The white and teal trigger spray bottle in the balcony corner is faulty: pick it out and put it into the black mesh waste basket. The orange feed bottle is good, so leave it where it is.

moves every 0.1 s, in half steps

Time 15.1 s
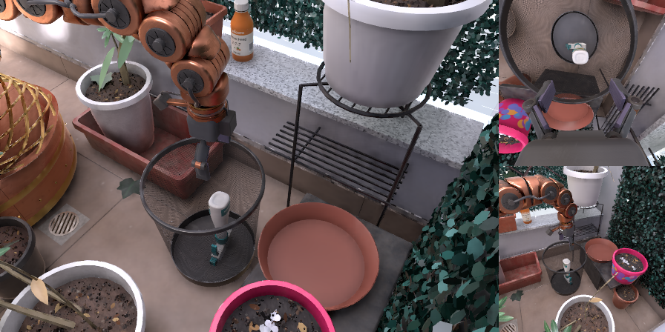C549 R480643383501600504535496594091e425563397

hold
hold
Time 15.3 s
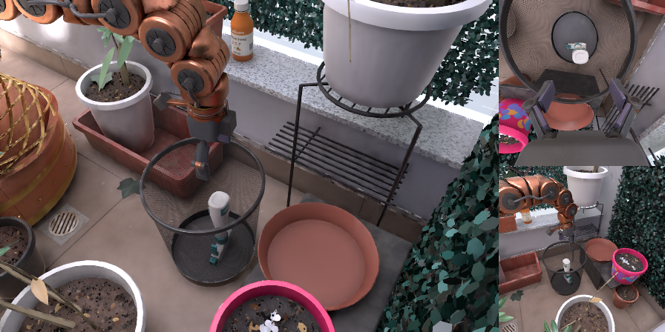C549 R480643383501600504535496594091e425563397

hold
hold
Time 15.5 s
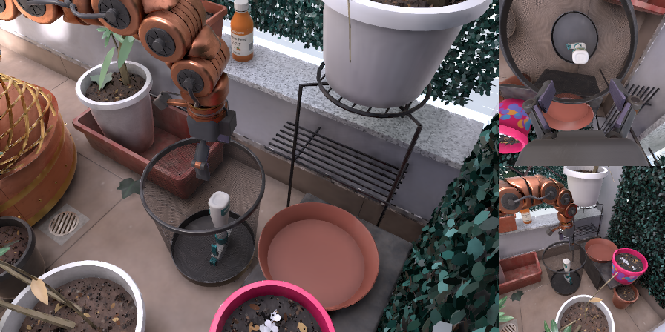C549 R480643383501600504535496594091e425563397

hold
hold
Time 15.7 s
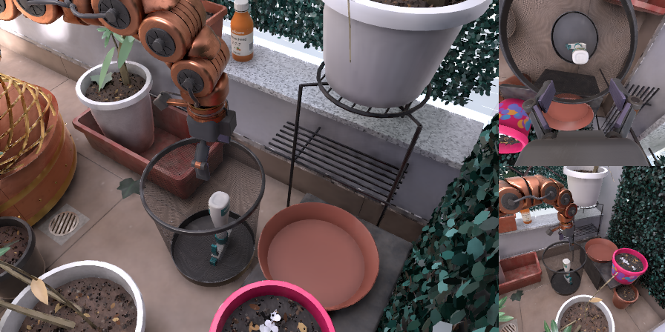C549 R480643383501600504535496594091e425563397

hold
hold
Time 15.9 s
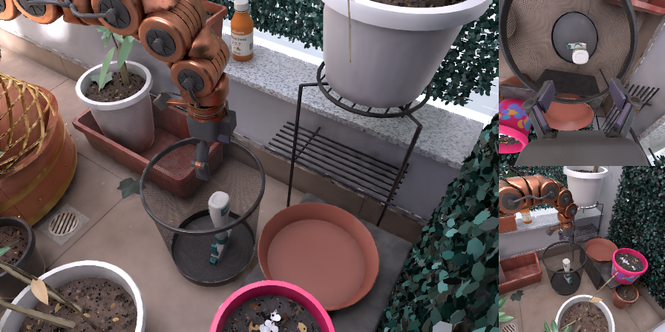C549 R480643383501600504535496594091e425563397

hold
hold
